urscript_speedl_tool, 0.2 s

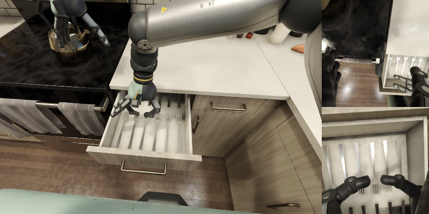R -71 442 297, -11 96 -26, -99 -9 11, 16, tips 0 -18 129, 23 98 133, 0 16 131, -23 101 131. L -266 259 488, 0 100 0, 100 0 -9, 126, tips 0 76 145, 23 -74 147, 0 -74 147, -23 -74 147. Camera 572, 0 79 61, 100 0 0

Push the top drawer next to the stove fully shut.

speedl(in_tool([0.231, -0.017, 0.024, 0.11, 0.09, 0.00]), a=5) # right
rq_move(222) # right
set_thumb([0.000, 0.000, 0.000]) # right
set_index([0.000, 0.000, 0.000]) # right
set_middle([0.000, 0.000, 0.000]) # right
set_ring([0.000, 0.000, 0.000]) # right
speedl(in_tool([0.000, 0.000, 0.000, 0.00, 0.00, 0.00]), a=5) # left
rq_move(0) # left
set_thumb([0.000, 0.000, 0.000]) # left
set_index([0.000, 0.000, 0.000]) # left
set_middle([0.000, 0.000, 0.000]) # left
set_ring([0.000, 0.000, 0.000]) # left
